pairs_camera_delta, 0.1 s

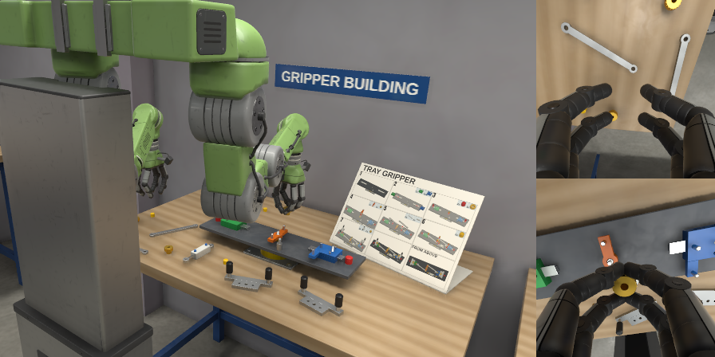R 61 93 1349, -4 95 31, 74 24 -63, 0, tips 19 -7 146, 18 5 146, -18 5 146, -18 -6 147. L -396 43 1469, -4 95 32, -47 26 -84, 30, tips 19 23 146, 18 -23 146, -18 -23 146, -18 23 147. Base. Camera 1534, 4 -95 -32

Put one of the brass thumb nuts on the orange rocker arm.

R: position x=-11 y=+3 z=+10 rotation rx=+1.0 ry=-15.5 rz=-5.4 grip=+1 thumb thumb_x=+0 thumb_y=+7 thumb_z=-4 index index_x=+0 index_y=-13 index_z=-6 middle middle_x=+0 middle_y=-14 middle_z=-7 ring ring_x=+0 ring_y=+14 ring_z=-6 | L: position x=+0 y=+0 z=+0 grip=-1 thumb thumb_x=+0 thumb_y=+0 thumb_z=+0 index index_x=+0 index_y=+0 index_z=+0 middle middle_x=+0 middle_y=+0 middle_z=+0 ring ring_x=+0 ring_y=-1 ring_z=+0 | base forward=+0 left=+0 turn_left=+0.0
